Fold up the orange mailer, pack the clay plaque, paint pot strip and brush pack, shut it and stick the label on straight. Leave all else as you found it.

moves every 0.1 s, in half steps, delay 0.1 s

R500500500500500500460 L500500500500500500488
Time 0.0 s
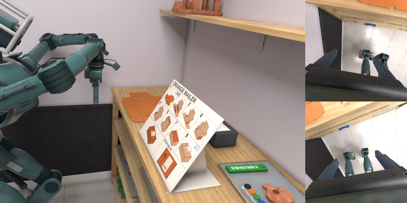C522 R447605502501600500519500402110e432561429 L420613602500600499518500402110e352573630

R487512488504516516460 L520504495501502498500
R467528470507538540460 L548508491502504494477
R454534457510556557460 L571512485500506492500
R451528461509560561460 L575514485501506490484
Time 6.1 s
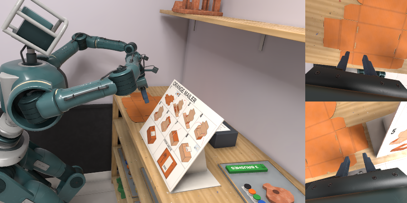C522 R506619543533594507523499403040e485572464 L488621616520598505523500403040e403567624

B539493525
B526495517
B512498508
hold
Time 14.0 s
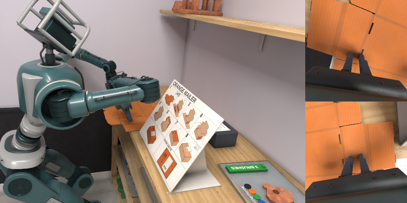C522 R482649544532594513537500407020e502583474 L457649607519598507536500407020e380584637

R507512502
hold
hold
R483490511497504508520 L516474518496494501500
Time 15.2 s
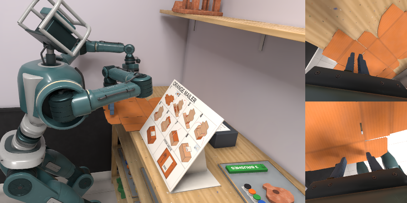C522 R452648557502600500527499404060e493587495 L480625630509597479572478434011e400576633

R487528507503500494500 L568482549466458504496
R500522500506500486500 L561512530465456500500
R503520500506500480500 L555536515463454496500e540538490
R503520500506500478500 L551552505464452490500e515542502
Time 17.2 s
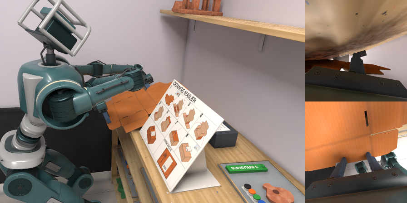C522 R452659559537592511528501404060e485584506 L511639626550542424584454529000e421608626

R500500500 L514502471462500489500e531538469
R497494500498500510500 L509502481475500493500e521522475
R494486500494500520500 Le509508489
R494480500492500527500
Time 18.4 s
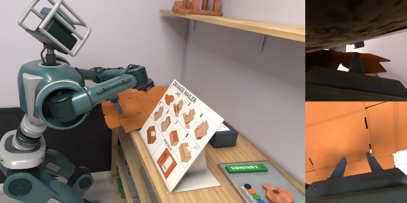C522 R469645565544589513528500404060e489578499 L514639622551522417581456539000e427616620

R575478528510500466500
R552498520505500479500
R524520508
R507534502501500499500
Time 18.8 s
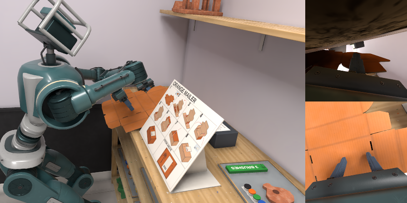C522 R482643570559579517527500404060e487574500 L514639622552522417581456539000e428616620

R504536502
R501536501
R500538500
R497532500
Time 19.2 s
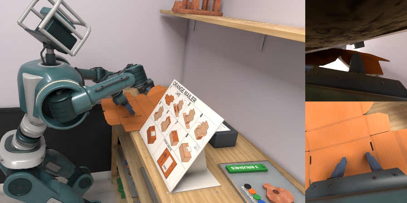C522 R483649570561577518527500404060e487578502 L513639622552523417581456539000e428616620

hold
hold
L489478485500506500500
L476458471503512500500e442512538
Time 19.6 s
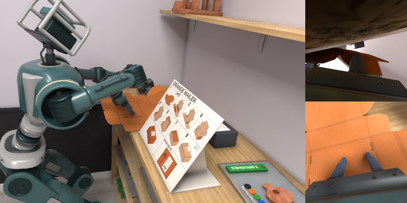C522 R483649570562577518527500404060e487578502 L513639621551523417581456538000e428616620

L456458462507518499500
L445474461510522499500
L433494464513526499500
L430508469514526495500
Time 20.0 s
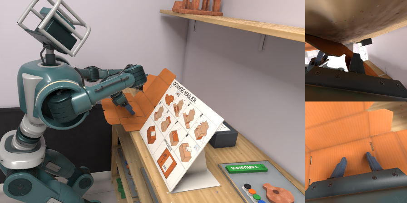C522 R483649570562577518527500404060e487578502 L503631614540527413585453525000e415617627

L437516477516526488500
L448516483518524481500
L457512486518520475500
L462512489518518472500
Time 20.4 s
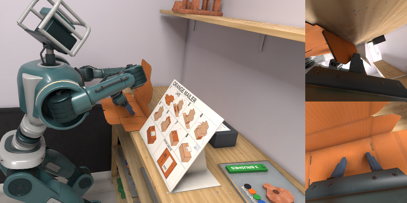C522 R483649570562577518527500404060e487578502 L491633609529534411582442504000e406618631

L465512492518518472500
L469512493518518475500
L479510498512510486500
L496506507507504496500e496490504
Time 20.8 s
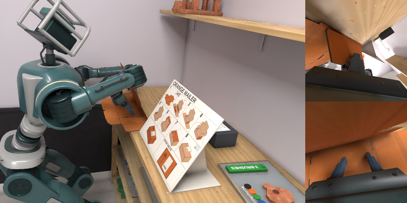C522 R483649570562577518527500404060e487578502 L484634607526540412568428488000e399619633

L516502532516504499500
L532500555526506498500
L530502562533508497500e551462493
L522504559534508496500e537458496
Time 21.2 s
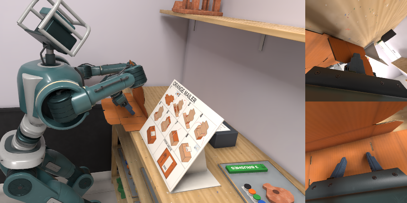C522 R483649570562577518527500404060e487578502 L488634614524550417566429476000e403616632

L509502557534508493500
L505502553533510491500
L500504550531512490500
L497504547531514490500
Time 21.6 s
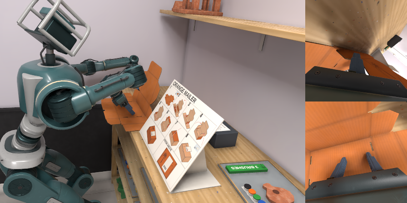C522 R483649570562577518527500404060e487578502 L490634625523568430560434455000e409609632

L496504545530516488500
L500504541527518485500
L507512531522520482500
L518516525516522479500
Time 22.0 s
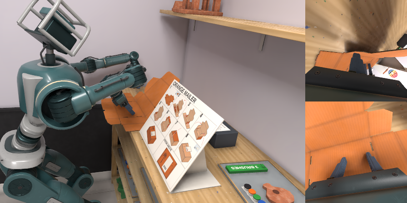C522 R483649570562577518527500404060e487578502 L489635633523579443547440435000e410605632

L525522518509524478500
L529524514508524476500
L531526510507524475500
L531524510506522478500
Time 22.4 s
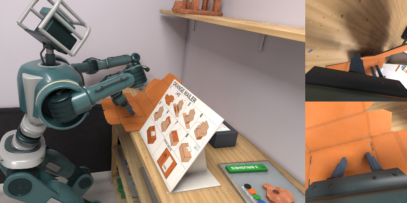C522 R483649570562577518527500404060e487578502 L494639636527579445525439425000e413606631

L520516506503514486500
L508508503
hold
hold
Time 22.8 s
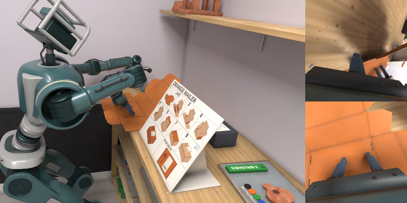C522 R483649570562577518527500404060e487578502 L497641637529578444513439422000e417607629

hold
hold
L503504503
hold
L504504502
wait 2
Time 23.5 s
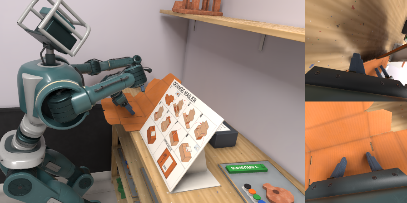C522 R483649570562577518527500404060e487578502 L497641637529578444513439422000e418607628

hold
L509516475
L513524450
L492512450507500502500
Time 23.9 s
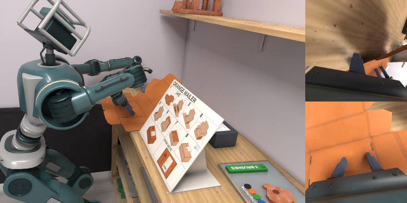C522 R483649570562577518527500404060e487578502 L499644632529578444513439422000e416609629

L463488469513498502500e430498530
L444474475514496503500
L439476470515498508500
L449476460521498508500
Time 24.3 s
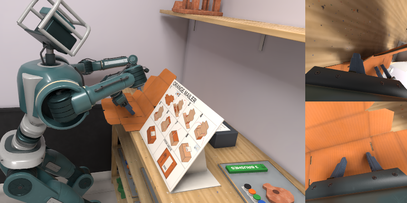C522 R483649570562577518527500404060e487578502 L490640626528583452515447417000e405608634

L468474451527496508500
L492478442529496508500
L511484438529496508500
L526498437527496508500
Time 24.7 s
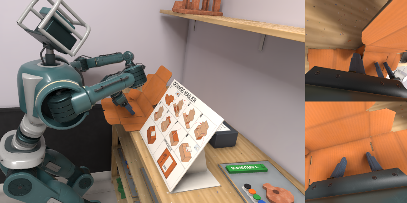C522 R483649570562577518527500404060e487578502 L484635615524592471521465408000e397605636

L533504445524496508500
L522488468
L503466494e511478498
L493452510
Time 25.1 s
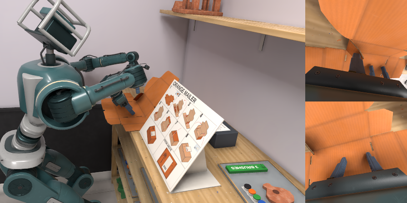C522 R483649570562577518527500404060e487578502 L489633606521597485524480405000e407603633

L484454509500500503500
L452468507501500510500
L416482504501500518500
L397488503502498523500
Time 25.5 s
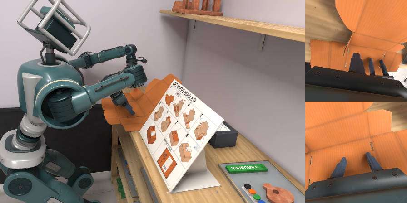C522 R483649570562577518527500404060e487578502 L481624607517597485525481405000e405599634

L398490502502498523500
L433496502501500516500
hold
L500502500500500503500
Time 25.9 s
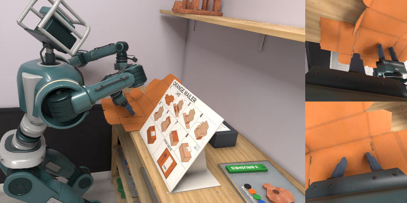C522 R483649570562577518527500404060e487578502 L464622607505599487527486405000e395597637

hold
L503502503
hold
L503500503
L501494501e499488501
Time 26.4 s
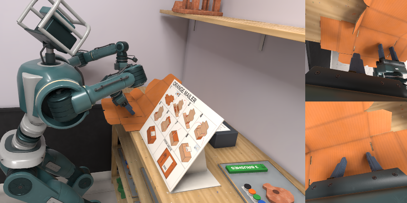C522 R483649570562577518527500404060e487578502 L464622607504599487528486405000e395597637

R497530500e501504504 L501486501e499478501
Re501500507 L501480501e500472500
Re501500507 L503474503e500470500
Re501500507 L503470503e500466500
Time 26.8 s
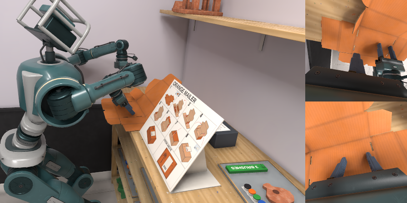C522 R483649570562577518527500404060e487576503 L464619607504599487528486405000e395594637

Re501502507 L503466503e503468500
Re504502507 L503462503e504468499
Re503500509 L501460501e503462500
Re501496510 L501460501e500454500
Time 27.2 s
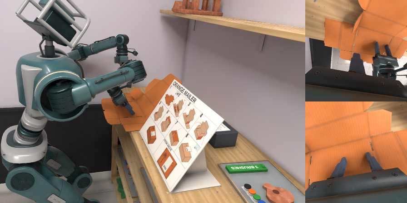C522 R483649570562577518527500404060e486574504 L464611607504599487528486405000e396587637

Re498496510 L503462503e499452501
Re498496510 L503462503e499454501
R497528500e498498507 L503464503e500458500
Re498498507 L503468503e500462500
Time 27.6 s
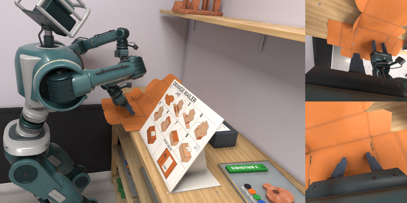C522 R483649570562577518527500404060e486570506 L464602607504599487528486405000e395577637

Re497502506 L503474503e500468500
Re498504504 L503478503e500474500
L503484503e500484500
R497526500 L504490502e503488500
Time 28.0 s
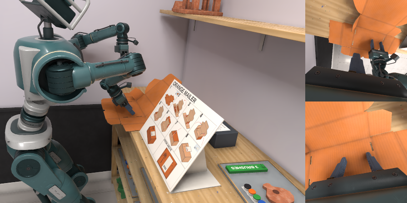C522 R483649570562577517527500404060e485567508 L464595607504599487528486405000e395569637

Le501496499
L503500503
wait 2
R501526499 B499500501
R509526497498500507500 B497500504
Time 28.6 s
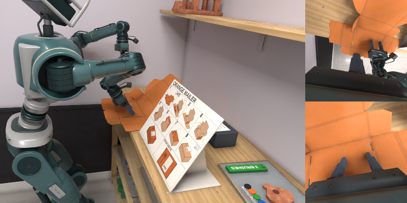C522 R483649570562577517527500404060e485567508 L464594607504599487528486405000e395569637

R517526495498502507500 B494500507
R526526493498504507500 B491499511
R534526490498506504500 B488499515
R539526487498506504500 B487499518
